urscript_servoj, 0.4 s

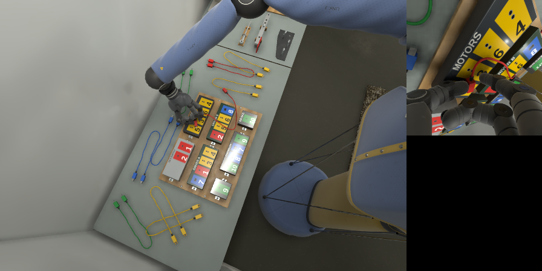R joints 86 3 -134 55 -62 55 -65, 762 -6 921, -59 16 -79, -74 -52 44, 0, tips 0 -21 167, 15 18 178, -15 -26 118. Torso joints 938. Base. Camera 506 364 2005, 17 -27 -95, -92 -39 -5
servoj([1.4925, 0.0462, -2.3469, 0.9638, -1.0906, 0.9626, -1.1428])
rq_move(255)
set_thumb([0.000, -0.021, 0.167])
set_index([0.015, 0.018, 0.178])
set_middle([-0.015, -0.026, 0.118])
set_torso([0.938])
set_base([0.000, 0.000, 0.0000])

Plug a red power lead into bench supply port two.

servoj([1.4910, 0.0488, -2.3437, 0.9679, -1.0892, 0.9567, -1.1395])
set_thumb([0.000, -0.020, 0.167])
set_middle([-0.015, -0.025, 0.118])
set_base([0.000, 0.000, -0.0002])
